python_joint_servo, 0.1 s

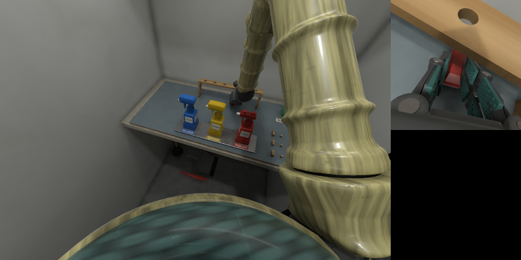R joints 130 4 -15 112 -9 26 16, 810 -425 47, 66 -20 -72, -28 -96 0, 29. Torso joints 658. Camera 126 -18 643, 63 -14 -76, -22 -97 0
arm.servo_j([2.270, 0.078, -0.263, 1.952, -0.156, 0.446, 0.287])
arm.gripper.move(0.029)
torso.move(0.658)

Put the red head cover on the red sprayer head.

arm.servo_j([2.269, 0.075, -0.264, 1.951, -0.149, 0.443, 0.289])
arm.gripper.move(0.000)
